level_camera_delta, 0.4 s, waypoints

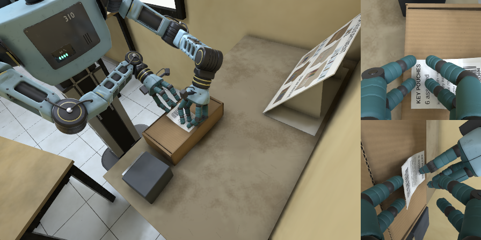R -116 535 507, 61 46 -64, 32 -89 -33, 45, tips 19 -31 130, 19 31 131, -19 31 131, -19 -31 131. L -55 557 433, -38 82 -43, -73 2 68, 12, tips 19 14 131, 19 -14 131, -19 -15 130, -19 14 130. Base. Camera 659, -12 78 62, 99 16 0

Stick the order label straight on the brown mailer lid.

R487501513500500500501t500500500i500500500m500500500r500500500 L499509501501500501501t500500500i500499500m500502501r500500500 B500500500
